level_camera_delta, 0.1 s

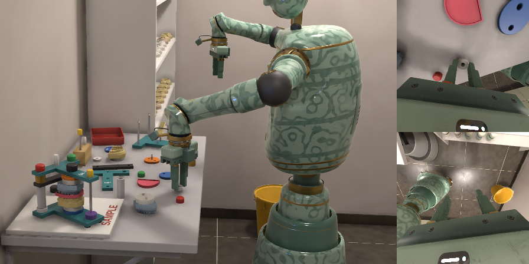R 94 439 2420, 0 100 -1, -26 1 96, 60. L -37 612 1582, 1 100 0, 64 -1 77, 24. Base. Camera 1486, 1 28 96, 100 -3 0

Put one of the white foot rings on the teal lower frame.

R500500500 L488487531500500500476 B500500500
